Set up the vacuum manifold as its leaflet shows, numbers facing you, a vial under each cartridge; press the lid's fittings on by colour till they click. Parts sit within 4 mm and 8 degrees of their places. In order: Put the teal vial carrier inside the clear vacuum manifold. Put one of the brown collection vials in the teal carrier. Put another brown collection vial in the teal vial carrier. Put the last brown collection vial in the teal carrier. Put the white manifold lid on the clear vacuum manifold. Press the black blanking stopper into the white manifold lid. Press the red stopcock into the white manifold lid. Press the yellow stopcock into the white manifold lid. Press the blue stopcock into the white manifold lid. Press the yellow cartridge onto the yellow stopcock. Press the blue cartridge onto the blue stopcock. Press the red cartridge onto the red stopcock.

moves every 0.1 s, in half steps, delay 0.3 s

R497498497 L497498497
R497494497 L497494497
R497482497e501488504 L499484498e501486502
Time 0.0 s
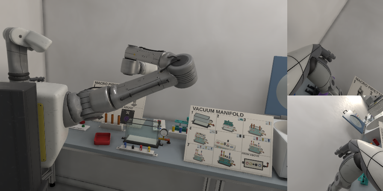C516 R515542562506519598600496495103t509490633i525612635m507613635r489613631e538529448 L355582569577516562553538424104t509510633i525388635m507387635r489387631e278641475

R499468498e501472504 L499470498e502472499
R497454497e501458504 L497456497e500458500
R497446497e501458504 L497446497e498452507
R499444496e500458503 L497444497e499450508
R499450498e501458504 L499450498e501454504
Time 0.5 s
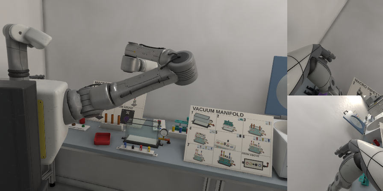C516 R515537562505519598600496495103t509490633i525612635m507613635r489613631e538524448 L355577569577516562553538424104t509510633i525388635m507387635r489387631e278636475

R499456498e501458504 L499456498e500456500
R497456497e501458504 L499458498e500458500
R497456497e501460504 L497458497e500458500
R497456497e501460504 L497458497e502458499
R497454497e501460504 L497456497e500458500
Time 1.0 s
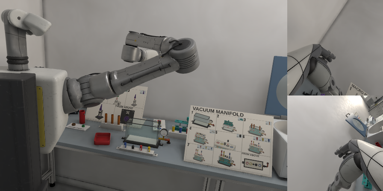C516 R515524562505519598600496495103t509490633i525612635m507613635r489613631e538513447 L355564569577516562553538424104t509510633i525388635m507387635r489387631e278624477

R497456497e501460504 L497456497e501458502
R497458497e501462504 L497456497e501458502
R497458497e501460504 L500458497e502458499
R497464497e502458506 L500466497e502462493
R499476496e502468506 L497478497e504474489
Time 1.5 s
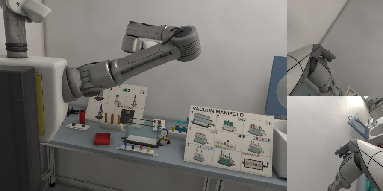C516 R515514562505519598600496495103t509490633i525612635m507613635r489613631e538502447 L355553569577516562553538424104t509510633i525388635m507387635r489387631e278613477

Le502490493
R497496497
hold
hold
hold
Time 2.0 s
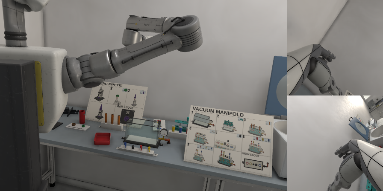C516 R515509562505519598600496495103t509490633i525612635m507613635r489613631e538496448 L355549569577516562553538424104t509510633i525388635m507387635r489387631e278608475

Rm500499500
Ri498500500m499487501r500493501
Ri495500500m498454486r499465497
Ri493500499m499442464r500435471
Ri494500499m501452451r500442448
Rm502479463r503469446
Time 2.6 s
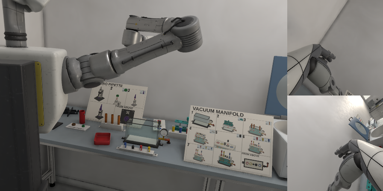C516 R515509562505519598600496495102t509490633i524612635m506605636r489609632e538496448 L355549569577516562553538424104t509510633i525388635m507387635r489387631e278607475

Rm501494483r501493467
Ri499500500m501498493
Rm500500495
Rr500500499
hold
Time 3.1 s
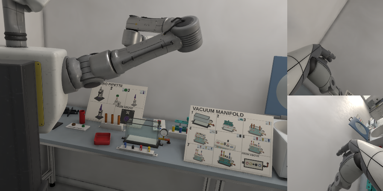C516 R515509562505519598600496495073t509490633i517612634m507547585r489543573e538496448 L355549569577516562553538424104t509510633i525388635m507387635r489387631e278607475

Rm500500499
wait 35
R508512501497500500500t501505501i500491502
R521530506492500499500t501509501i500488502
R534548513486500501500t502511501i500486501
R542560517481500502500t502510500i500489500
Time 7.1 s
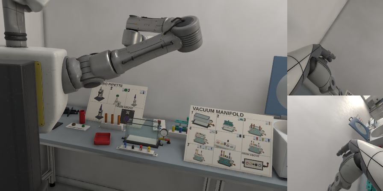C516 R515510562505520598600496495071t509491633i516610634m507547580r489543571e538496447 L355549569577516562553538424104t509510633i525388635m507387635r489387631e278607475

R553572521478500502500t502509500i500490500
R560580523476500502500t502509500i500491500
R562582525476502502500t502510500i500490500
R562584525476502502500t502510500i500490500
R562584525476500502500t502509500i500489500
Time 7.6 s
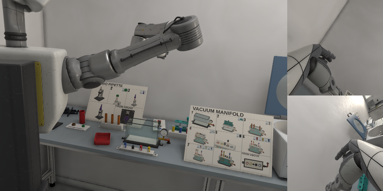C516 R527527568505535593600496496046t511507634i516591636m507547580r489543571e537495448 L355549569577516562553538424104t509510633i525388635m507387635r489387631e278607475

R562584525476500502500t502509500i500495500
R562584525474500503500t501508500i500494500
R563586526473502502500t501508500
R563586526474502500500t500504499i501488498m500500499r500500499
R561584527476500502500t500499500i500498500m500500501r500501500
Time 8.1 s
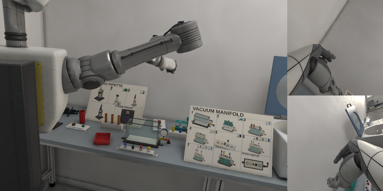C516 R543550575504555584600497497025t514521634i516579636m507547580r489543571e539499455 L355549569577516562553538424104t509510633i525388635m507387635r489387631e278607475

R560584526476500502500t500501500m500500501
R560584526476502502500m500500501
R560584526476502502500
R561584527476500502500r500499500
R561586527476500502500
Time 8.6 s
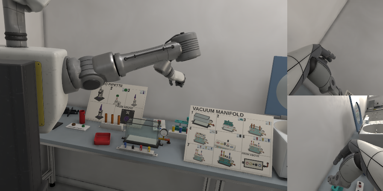C516 R560574582504572569600498497019t514525634i517574636m507547581r489544571e542510466 L355549569577516562553538424104t509510633i525388635m507387635r489387631e278607475

R558588527476500502500
R556586527477502501500
R552582525477502501500e483566571
R546576522479500499500
R539566520482500500500
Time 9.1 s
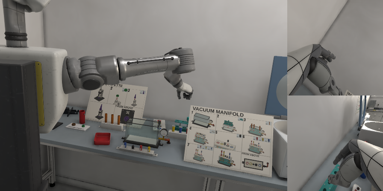C516 R575597589502585552600500497018t515526634i517574636m507547581r489543571e542526480 L355549569577516562553538424104t509510633i525388635m507387635r489387631e278607475

R530558514486500499500
R522548511489502499500
R512534505492502499500
R504524502
R500512500499500498500
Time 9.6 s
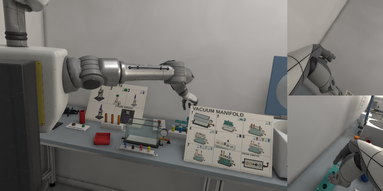C516 R585615593501593538600500497018t515526634i517574636m507547581r489543571e536540494 L355549569577516562553538424104t509510633i525388635m507387635r489387631e278607475

R499504498
R499496498500500500500
hold
hold
hold
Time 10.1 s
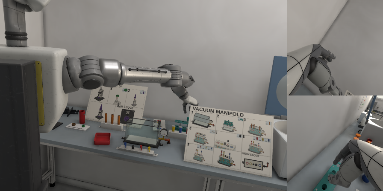C516 R586619593501594535600500496018t515526634i517574636m507547581r489543571e535543497 L355549569577516562553538424104t509510633i525388635m507387635r489387631e278607475

hold
hold
R496494495
hold
hold
R497496497
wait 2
R497508497
R499524496
R499536496
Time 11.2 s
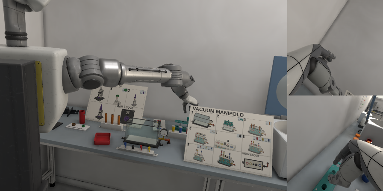C516 R586618593501593535600500496018t515526634i517574636m507547581r489543571e535543497 L355549569577516562553538424104t509510633i525388635m507387635r489387631e278607475

R500538497
R497532497
R497522497
R497512497
R497504497
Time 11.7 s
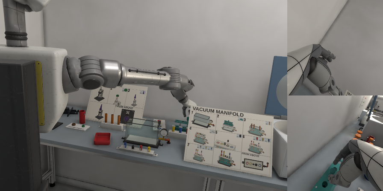C516 R587627593501594535600500496018t515526634i517574636m507547581r489543571e533548498 L355549569577516562553538424104t509510633i525388635m507387635r489387631e278607475

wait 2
Ri500498499
Rt501504500i500494499
Rt501505500i500494500
Ri500496500
Rt501504500i500496500
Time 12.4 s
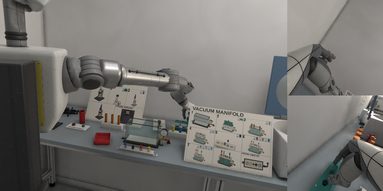C516 R587629593501594535600500496018t515526634i517573635m507547581r489543571e533549499 L355549569577516562553538424104t509510633i525388635m507387635r489387631e278607475

Rt500503500i500495500
Rt501503500
Rt500504500i500495500
Rt501504500i500499500
Rt500502499i501496499m500500499
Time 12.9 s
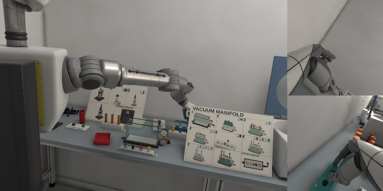C516 R587629593501593535600500496008t516532634i517566636m507547581r489543571e533549499 L355549569577516562553538424104t509510633i525388635m507387635r489387631e278607475

Rt500506498i501492497m500500497r500501498
Rt501510497i502488496m500500496r500500497
Rt501511497r500500497
Rt501511497m500500497r500500497
Rt501511497m500500497r500500497
R499486498t501511497m500500497r500500497
R499470498t501511497m500500497r500501497
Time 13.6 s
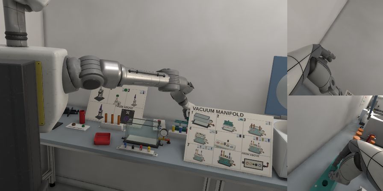C516 R587629593501594535600500496005t516534634i517563635m507547577r489543568e533549499 L355549569577516562553538424104t509510633i525388635m507387635r489387631e278607475

R497444497
R492424494t501511497m500500497r500501497
R471418480
R441426463500498500500t501511497m500500497r500501497
R420438449
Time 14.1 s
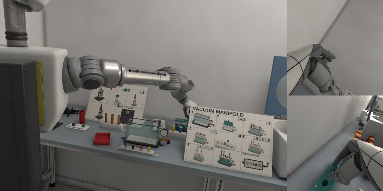C516 R587622593501593536600500496005t516534634i517563635m507548573r489544564e535543496 L355549569577516562553538424104t509510633i525388635m507387635r489387631e278607475

R411446441498498501500t501511497m500501497r500501498
R408454441
R405458441498498501500
R404462439498496501500
R404464439
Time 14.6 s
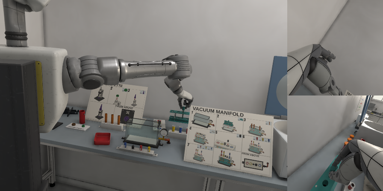C516 R570606582502593536600499497005t516534634i517563635m507548569r489546560e541526482 L355549569577516562553538424104t509510633i525388635m507387635r489387631e278607475

R405466438
R404468439497498503500
R401470439
R401472439498498501500
R404474439498498501500
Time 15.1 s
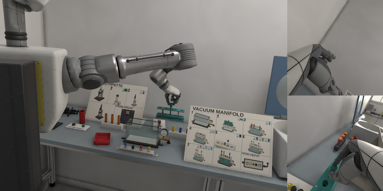C516 R547597567501593536600499499005t516534634i517563635m507549568r489546560e542515472 L355549569577516562553538424104t509510633i525388635m507387635r489387631e278607475

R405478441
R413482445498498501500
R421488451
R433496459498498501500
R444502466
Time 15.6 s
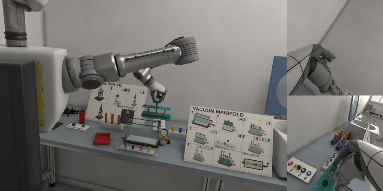C516 R523591552501593536600499500005t516534634i517563635m507549568r489546560e542511469 L355549569577516562553538424104t509510633i525388635m507387635r489387631e278607475

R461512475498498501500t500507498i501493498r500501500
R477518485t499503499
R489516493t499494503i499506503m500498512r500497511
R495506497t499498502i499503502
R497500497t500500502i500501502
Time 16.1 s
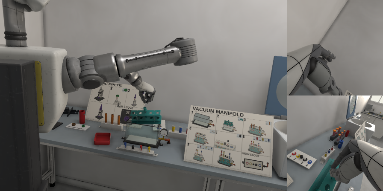C516 R510592544500593536600500502000t517542632i519555633m507549568r489546560e542514472 L355549569577516562553538424104t509510633i525388635m507387635r489387631e278607475

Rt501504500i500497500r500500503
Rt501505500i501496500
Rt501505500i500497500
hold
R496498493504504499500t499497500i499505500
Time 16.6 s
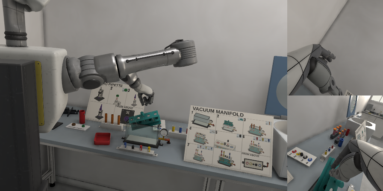C516 R509593543499593536600500502000t517541634i518557635m507547580r489543571e542515472 L355549569577516562553538424104t509510633i525388635m507387635r489387631e278607475

R493500485513510494500t499494500i499509500
R488504476521516491500t499491499i499512499
R483508470525520490500t498489500i498515500
R482508468528524490500t498489500i499513500
R482508468530524489500t499492500
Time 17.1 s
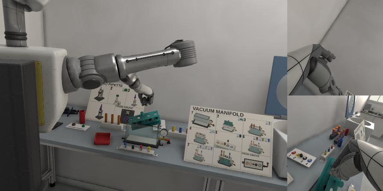C516 R508593542503591541600498497000t517539635i517560636m507547580r489543571e542517474 L355549569577516562553538424104t509510633i525388635m507387635r489387631e278607475

R483508470527522488500e491550552
R485508476521518491500e486524555
R486508483516514494500e477500560
R486506486513512494500e466474575
R489506483513512494500e449456589
